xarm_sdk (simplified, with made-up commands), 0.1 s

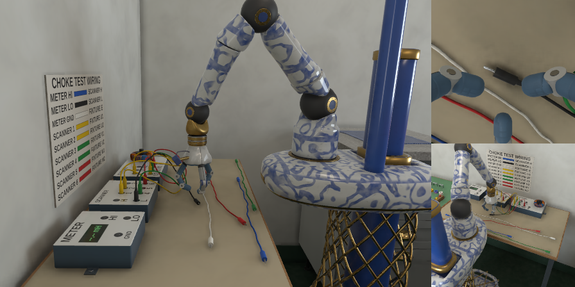R 432 30 844, -2 4 -100, 34 -94 -4, 38, tips 0 -27 133, 23 13 133, -24 14 133. Base. Camera 413 1010 1210, -3 -98 -21, -100 3 3
arm.set_servo_cartesian([432.0, 30.5, 844.0, -177.8, 0.1, 19.6])
arm.set_gripper_position(229)
arm.move_thumb(0.0, -27.0, 132.9)
arm.move_index(23.4, 13.3, 133.2)
arm.move_middle(-23.8, 13.6, 133.0)
base.move(0.0, 0.0, 0.0)

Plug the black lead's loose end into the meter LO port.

arm.set_servo_cartesian([432.7, 29.3, 838.8, -178.5, 0.1, 20.3])
arm.set_gripper_position(230)
arm.move_thumb(0.0, -27.8, 133.1)
arm.move_index(24.1, 13.6, 132.4)
arm.move_middle(-23.8, 13.5, 133.1)
base.move(0.1, -0.1, 0.0)
